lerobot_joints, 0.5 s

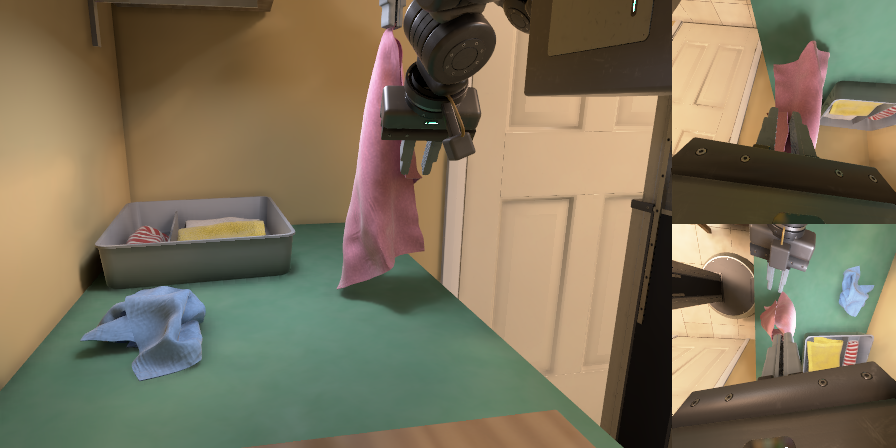R joints 134 12 -105 116 -59 31 -89, 418 -43 420, 5 10 -99, 95 32 8, 2. L joints 74 37 -84 123 -50 0 71, 400 33 223, -10 -70 -71, 99 -16 2, 18. Torso joints 784. Base. Camera 617 674 301, -16 -96 -24, -99 16 0
{"right_j1.pos": 133.5, "right_j2.pos": 11.9, "right_j3.pos": -105.5, "right_j4.pos": 116.4, "right_j5.pos": -58.9, "right_j6.pos": 30.9, "right_j7.pos": -88.9, "right_grip.pos": 2, "left_j1.pos": 74.4, "left_j2.pos": 36.8, "left_j3.pos": -84.1, "left_j4.pos": 123.2, "left_j5.pos": -50.1, "left_j6.pos": -0.4, "left_j7.pos": 71.3, "left_grip.pos": 16, "t1.pos": 784.5, "forward.pos": 0.0, "left.pos": 0.0, "turn_left.pos": 0.0}

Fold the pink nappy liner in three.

{"right_j1.pos": 133.6, "right_j2.pos": 11.8, "right_j3.pos": -105.5, "right_j4.pos": 116.4, "right_j5.pos": -58.9, "right_j6.pos": 31.0, "right_j7.pos": -88.9, "right_grip.pos": 5, "left_j1.pos": 75.6, "left_j2.pos": 32.9, "left_j3.pos": -84.8, "left_j4.pos": 121.4, "left_j5.pos": -50.3, "left_j6.pos": 0.4, "left_j7.pos": 71.0, "left_grip.pos": 16, "t1.pos": 784.0, "forward.pos": 0.0, "left.pos": 0.0, "turn_left.pos": 0.0}
